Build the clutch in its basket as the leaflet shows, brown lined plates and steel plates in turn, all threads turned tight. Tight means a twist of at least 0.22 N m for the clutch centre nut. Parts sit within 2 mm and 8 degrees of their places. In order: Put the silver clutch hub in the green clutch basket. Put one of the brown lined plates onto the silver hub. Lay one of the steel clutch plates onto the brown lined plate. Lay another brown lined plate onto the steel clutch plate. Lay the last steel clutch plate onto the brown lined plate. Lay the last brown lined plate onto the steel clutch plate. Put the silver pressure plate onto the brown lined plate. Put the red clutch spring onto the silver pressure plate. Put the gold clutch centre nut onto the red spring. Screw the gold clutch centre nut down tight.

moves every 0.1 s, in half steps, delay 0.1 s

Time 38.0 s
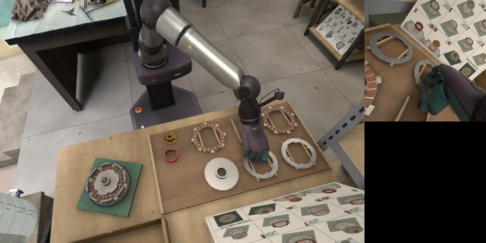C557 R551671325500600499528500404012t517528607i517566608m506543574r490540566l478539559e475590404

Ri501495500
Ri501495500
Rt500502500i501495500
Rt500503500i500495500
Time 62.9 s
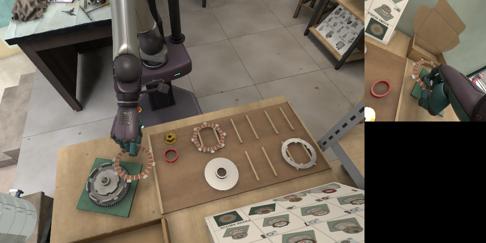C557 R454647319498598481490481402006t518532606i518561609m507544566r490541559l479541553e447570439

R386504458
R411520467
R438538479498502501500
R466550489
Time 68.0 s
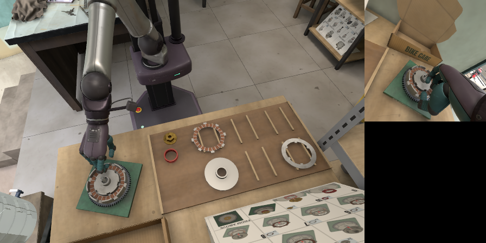C557 R435651311498599486487486402013t517527607i517566608m507544574r490540566l478539559e436574429

R623484521504498501500
R633494522504498501500
R635500521
R635502521502498499500
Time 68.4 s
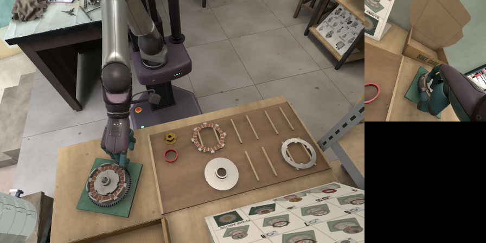C557 R454648314499600491488491401016t517526607i517569608m507544574r490540566l478539559e444573431

R635502521502498499500
R637502520502496499500e531504485
R637502520
R635502521504496499500
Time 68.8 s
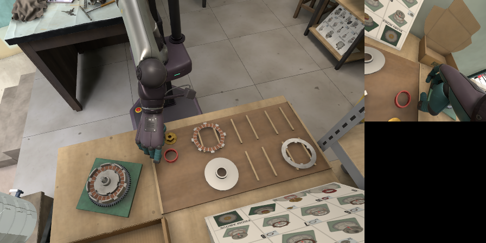C557 R477648318499600492490492401016t517526607i517569608m507544574r490540566l478539559e451573430

R635502521
R635502519
R635502519502498499500
R637502520502498499500
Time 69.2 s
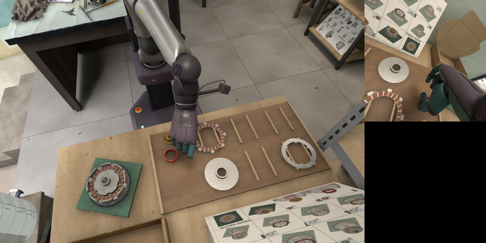C557 R501649321499600494491494401016t517526607i517569608m507544574r490540566l478539559e457574425

R635502521504496499500
R635502521e554528457
R635502519
R635502519502498499500
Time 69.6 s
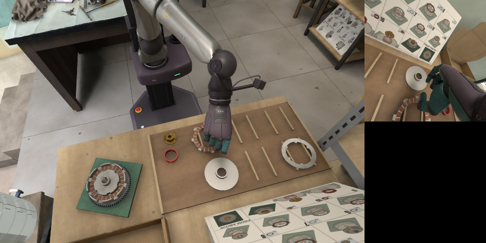C557 R524649324499600496493496400016t517526607i517569608m507544574r490540566l478539559e466578419

R635504519502498499500
R635504521504498499500
R633508522
R633512522502496499500
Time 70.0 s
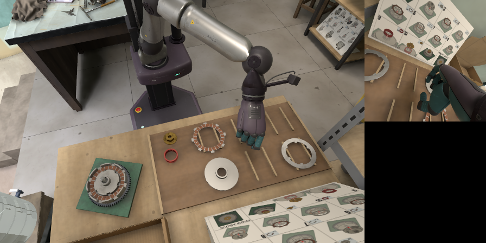C557 R547650328499600497494497400016t517526607i517569608m507544574r490540566l478539559e478585413

R633518520502496499500
R628526519
R620536517502498499500e596590480
R599544517
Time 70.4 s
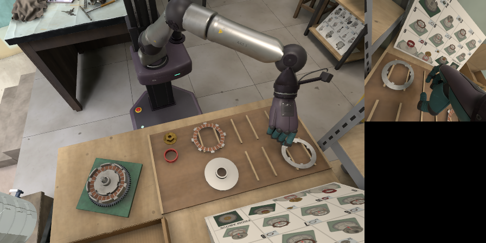C557 R571653331499600499495499400016t517526607i517569608m507544574r490540566l478539559e495596408

R572548512501498498500
R544538508
hold
R505506503
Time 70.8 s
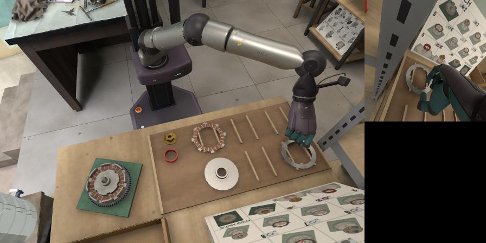C557 R585661333500600500496500400016t517526607i517569608m507544574r490540566l478539559e507608407

hold
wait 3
R496498499
hold
hold
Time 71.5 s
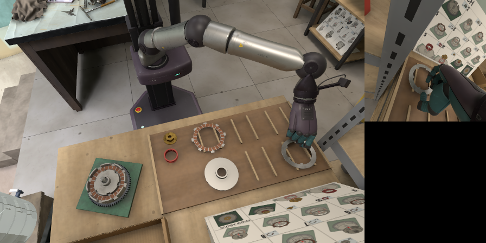C557 R586662333500600500496500400016t517526607i517569608m507544574r490540566l478539559e507609407

hold
hold
R499510502
R501524502
R502538501
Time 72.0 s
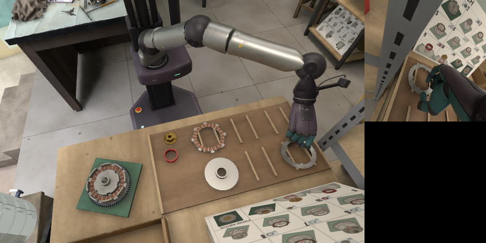C557 R586662333500600500496500400016t517526607i517569608m507544574r490540566l478539559e507609407

R502540499
R501534502
R498524501
R496512501
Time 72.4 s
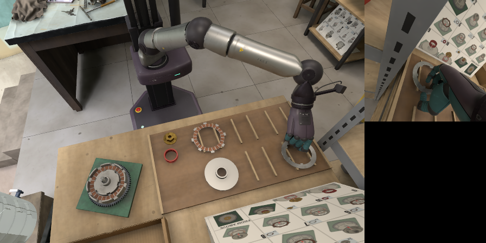C557 R587669333500600500497500400016t517526607i517569608m507544574r490540566l478539559e508610406

hold
hold
Rt500506500i500495500
hold
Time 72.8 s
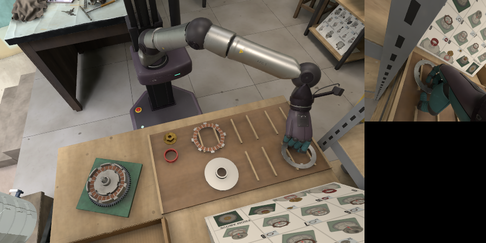C557 R586671333500600500496500400016t517526607i517569608m507544574r490540566l478539559e508610406

R499498502i500495500
Ri501495500
Ri501495500
Ri501495500
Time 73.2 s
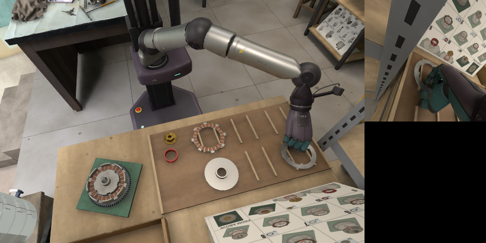C557 R587671333500600500496500400007t517531607i518563608m507544574r490540566l478539559e508610406

Rt500499499i500499499
Rt501501498i500498498m500500499r500500499l501500499
Ri500498498m500500497r500500497l501500497
Rt501503499i501497499
Rm500500497r500500497
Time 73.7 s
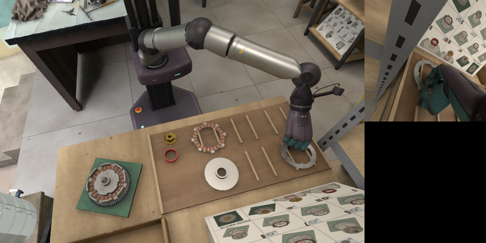C557 R587671333500600500496500400006t518531606i518560607m507544573r490540565l479539558e508610406

Rm500500497r500500497l500500498
Rt500502499i500497499m500500497l500500498
Rm500500497r500501498l500501498
R498496501m500500497
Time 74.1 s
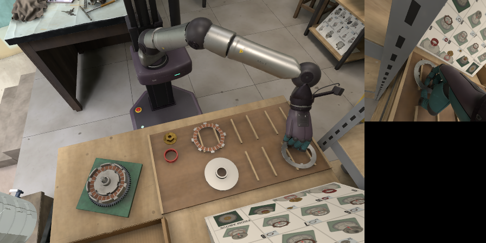C557 R587671333500600500496500400004t518532606i519560608m507544569r491540561l479539555e508610406

R498482501
R498464501r499501499l500501499
R498436501
R494410502i501496499
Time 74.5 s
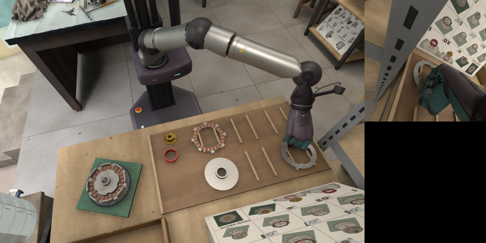C557 R587669333500600500496500400003t518533606i518559608m507544567r490541560l479540554e508610406

R479404498
R457410496499502502500
R423428487499506502500
R393442483495510504500e422426504
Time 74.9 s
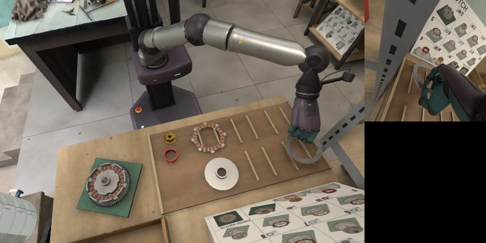C557 R584654333500600500496500400003t518533605i519559609m507544566r490541559l478541554e506607408

R371462479494514502500
R363476480492518502500
R361488480492520502500
R358494479491520505500
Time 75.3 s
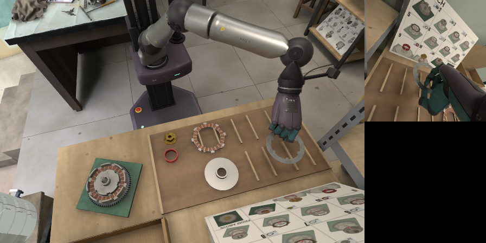C557 R565647329499600497489497401003t518533605i519559609m507544566r490541559l478541554e492594409

R356496479491520505500
R356498479491520505500t499501501i500496497
R358498479490520503500e438462529
R358500477492520502500
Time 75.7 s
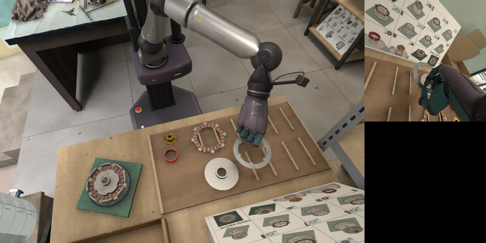C557 R541646325496600492478491403003t518533606i519559609m507544566r490541559l478541554e480584415

R358500477492520502500
R358500477493520504500
R358498479491520505500
R358498479491520505500
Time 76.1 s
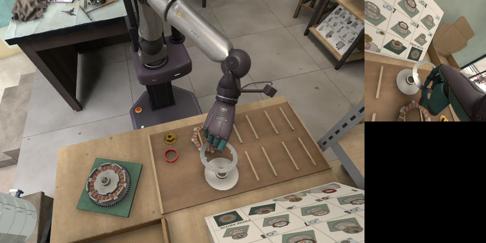C557 R517646321493599488467486407003t517533607i518558608m507544566r490541559l478541554e471579419

R358498479491520505500
R358498479490520503500
R358500477491520505500
R358500479490520503500
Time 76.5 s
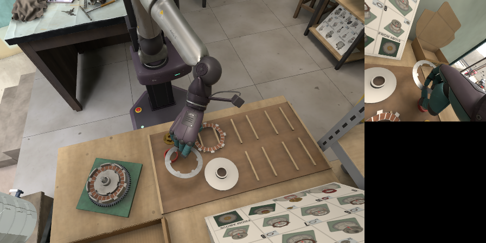C557 R493646316489598484456480412003t517533607i518558608m507544566r490541559l478541554e465575424

R360500478491518505500e470496505
R358498479490518503500
R358500477490520503500
R360500478492520502500
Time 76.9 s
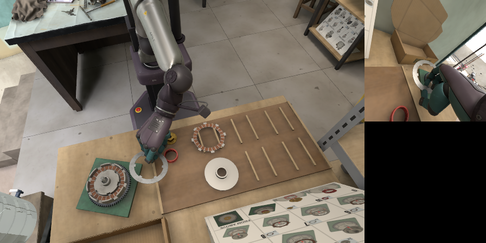C557 R469647312485597480447475419003t517533607i518558608m507544566r490541559l478541554e460574426

R369502480495516504500
R380504481495510504500
R404520486
R433536490498502501500
